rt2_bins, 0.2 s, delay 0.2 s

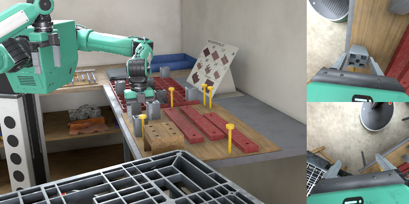R 327 -386 337, 0 0 -100, 0 100 0, 110. L 567 -152 80, 0 0 -100, 86 51 0, 70. Base. Camera 1043 -1464 576, -29 91 -29, 96 29 -4

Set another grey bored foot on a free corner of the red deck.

0 128 128 128 128 128 128 0 128 128 128 128 128 128 93 128 128 128
